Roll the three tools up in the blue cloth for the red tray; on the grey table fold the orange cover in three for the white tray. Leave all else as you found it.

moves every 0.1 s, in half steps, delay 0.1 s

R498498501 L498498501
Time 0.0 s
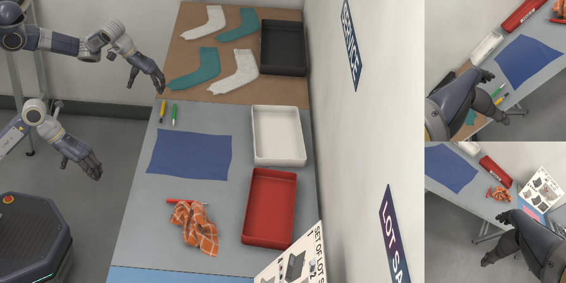C539 R412808589500600500598500480096t515488623i521606624m504606625r487607622l472604602e334805560 L451802694500600500402500519096t515512623i521394624m504394625r487393622l472396602e392798751

R498494501 L498494501
R498484501e501486502 L497484500e502486499
R497470500e498470501 L497470500e499470498
R497456500e500458500 L498456501e500458500
R496448501e504452499 L497448503e503452497
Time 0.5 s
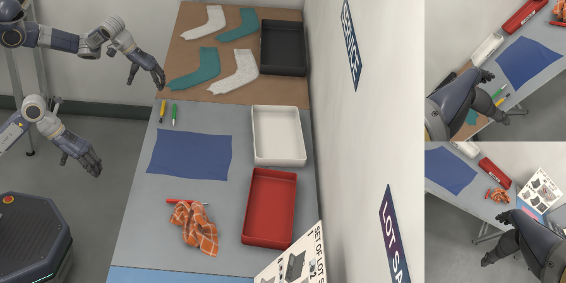C539 R412802588500600500598500480096t515488623i521606624m504606625r487607622l472604602e334799560 L451796693500600500402500519096t515512623i521394624m504394625r487393622l472396602e392792751

R498446501e507450499 L498446501e503452497
R498452501e503454500 L497454500e502454499
R498456501e501458502 L497456500e500458500
R498456501e503458500 L498456501e502458499
R498458501e503460500 L498458501e502460499
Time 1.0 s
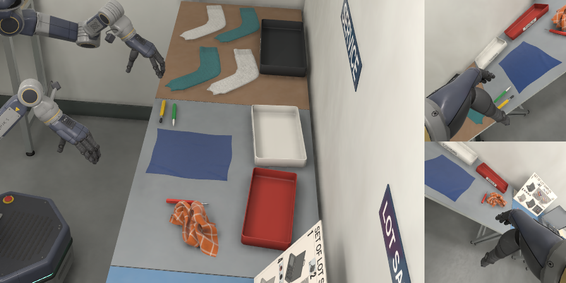C539 R412789589500600500598500480096t515488623i521606624m504606625r487607622l472604602e335786560 L451783694500600500402500519096t515512623i521394624m504394625r487393622l472396602e392780751

R498460501e500460500 L498460501e500462500
R498460501e500460500 L498460501e500460500
R497460500e500460500 L497460500e500460500
R497466500e497466503 L496466501e497466500
R498478501e495476504 L498478501e496476501
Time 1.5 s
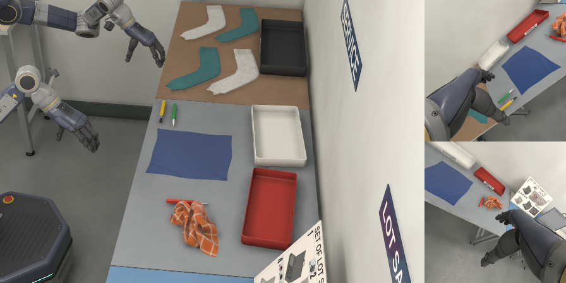C539 R412778589500600500598500480096t515488623i521606624m504606625r487607622l472604602e335776560 L451773693500600500402500519096t515512623i521394624m504394625r487393622l472396602e392769751

L498492501
hold
hold
hold
hold
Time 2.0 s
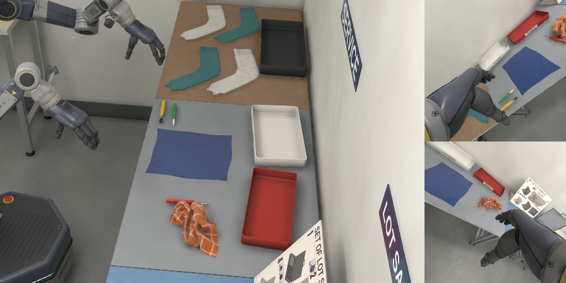C539 R412778589499600500598501480096t515488623i521606624m504606625r487607622l472604602e334775561 L451772693500600500402500519096t515512623i521394624m504394625r487393622l472396602e392768751

B501500500
B505499501
B511497502
B518495503
B524494504
B530493505
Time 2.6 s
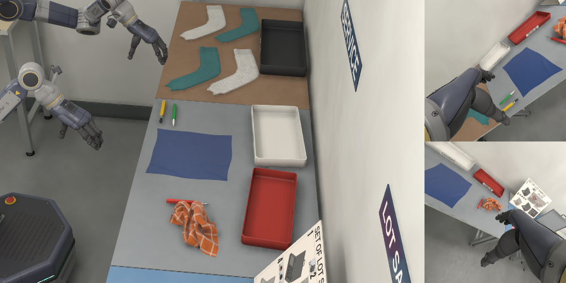C539 R418777587500600500598500481096t515488623i521606624m504606625r487607622l472604602e342774558 L456772692500600500402500519096t515512623i521394624m504394625r487393622l472396602e398768749

B535491507
B540490508
B544489508
B548488508
B552487509
